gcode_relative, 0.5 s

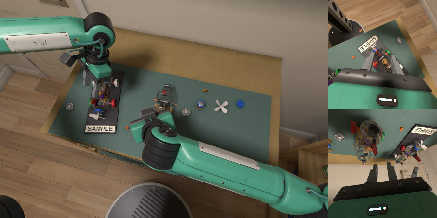R 437 234 163, 40 58 -71, -82 57 0, 26. L 398 443 165, -51 13 -85, 27 96 -1, 46. Base. Camera 306 61 700, 29 24 -93, 58 -82 -3

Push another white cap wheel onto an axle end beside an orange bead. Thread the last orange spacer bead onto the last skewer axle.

T1 G91 G1 X-61.7 Y52.2 Z-76.1 A0.0 B-0.1 C-16.2 S25.8
T2 G91 G1 X-46.3 Y85.4 Z-53.0 A2.2 B9.0 C24.3 S46.1
